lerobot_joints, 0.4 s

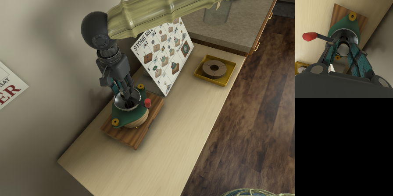R joints 123 18 58 77 -55 -80 -51, 848 -24 230, 0 -1 -100, 99 15 0, 37. Torso joints 577. Camera 526 183 675, 41 -41 -82, -80 -58 -12
{"j1.pos": 123.3, "j2.pos": 17.9, "j3.pos": 58.2, "j4.pos": 77.4, "j5.pos": -54.6, "j6.pos": -80.1, "j7.pos": -51.3, "grip.pos": 33, "t1.pos": 576.6}

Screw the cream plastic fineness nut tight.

{"j1.pos": 119.2, "j2.pos": 19.9, "j3.pos": 65.2, "j4.pos": 77.5, "j5.pos": -60.8, "j6.pos": -84.1, "j7.pos": -98.2, "grip.pos": 33, "t1.pos": 577.6}
